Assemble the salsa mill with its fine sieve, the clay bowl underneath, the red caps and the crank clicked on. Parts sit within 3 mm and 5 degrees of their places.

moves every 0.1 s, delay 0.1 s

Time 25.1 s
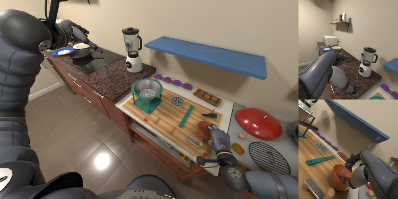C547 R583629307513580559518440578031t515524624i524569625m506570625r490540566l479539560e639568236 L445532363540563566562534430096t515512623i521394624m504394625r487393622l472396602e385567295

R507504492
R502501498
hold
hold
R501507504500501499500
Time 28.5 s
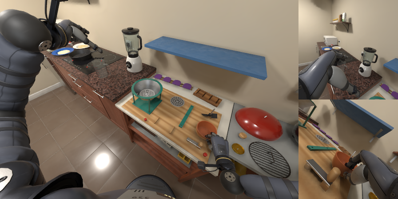C547 R588643307514580558518440578001t515537624i524552625m506554625r490540561l479539555e638573237 L445532363540563566562534430096t515512623i521394624m504394625r487393622l472396602e385567295

Rr500501497l500500498
Re500504492
Re500507485
Rm500492496r499501499l500501499e500507484
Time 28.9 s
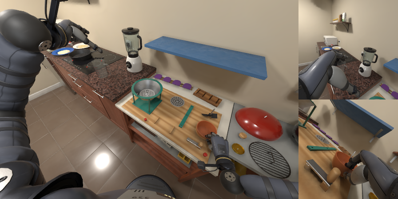C547 R588643307514580558519440578001t515537624i524551625m506554625r491541557l479540552e638573236 L445532363540563566562534430096t515512623i521394624m504394625r487393622l472396602e385567295

Re500506487
Re499506488
Ri498493497r500501499l500501499e499506488
Re499506487
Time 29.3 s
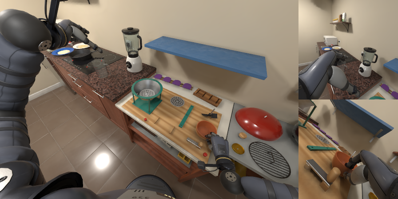C547 R588643307514580558518440578001t515537624i524551625m507553625r490541557l479541552e638576230 L445532363540563566562534430096t515512623i521394624m504394625r487393622l472396602e385567295

R500495500
R500489500
R498482503500498500500
R495479506500495500500
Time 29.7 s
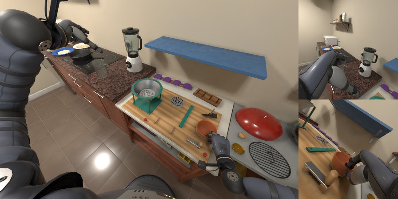C547 R588640307514580558518440578001t515537624i524551625m507554625r490542556l478542551e638577226 L444532363540563566562534430096t515512623i521394624m504394625r487393622l472396602e385567295

R488482514501490500500
R482489522501486500500
R478495527500483500500
R478497528500482500500
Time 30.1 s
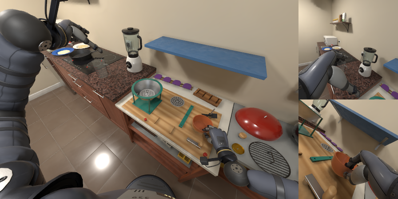C547 R582634315504580560505440580001t515537624i524551625m507554625r490542556l478542551e639573227 L445532363540563566562534430096t515512623i521394624m504394625r487393622l472396602e385567295

R478497527501482500500
R477497526501482500500
R476498526500482500500
R476499526500482501500
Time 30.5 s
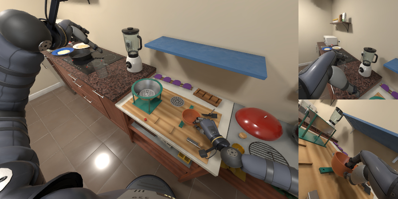C547 R571633326489580559484440578001t515537624i524551625m507554625r490542556l478542551e638575232 L445532363540563566562534430096t515512623i521394624m504394625r487393622l472396602e385567295

R476500527500482501500
R476500527500482500500
R475500526501482500500t503516494i498494498r500501500
R475500525501482500500
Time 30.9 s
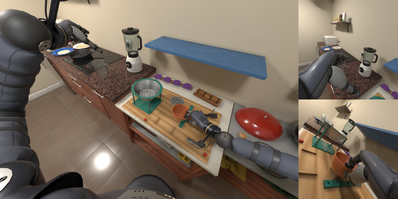C547 R560633338473580553464440572001t515537624i524551625m507554625r490542556l478542551e636579242 L445532363540563566562534430096t515512623i521394624m504394625r487393622l472396602e385567295

R474501525500482501500
R474501526500482501500
R475503524500483500500
R476503522500483500500
